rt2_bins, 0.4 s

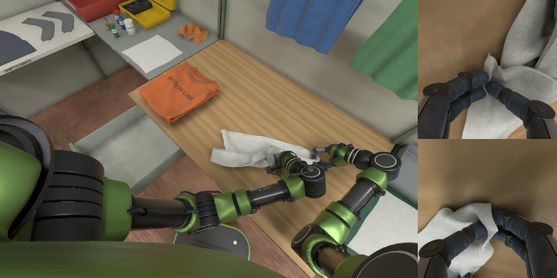R 524 -343 815, 14 33 -93, -60 -72 -34, 0, tips 0 -8 142, 12 7 143, -12 9 145. L 449 -190 819, 26 4 -97, 82 52 24, 0, tips 0 7 142, 12 -7 144, -12 -8 145. Base. Head 15 60. Camera 96 15 1557, 48 13 -87, 26 -97 0

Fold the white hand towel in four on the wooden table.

0 128 128 128 128 128 128 255 128 128 128 128 128 128 128 128 128 126 127 132 122 131 130 255 128 128 128 128 128 128 128 128 128 128 128 128 128 128
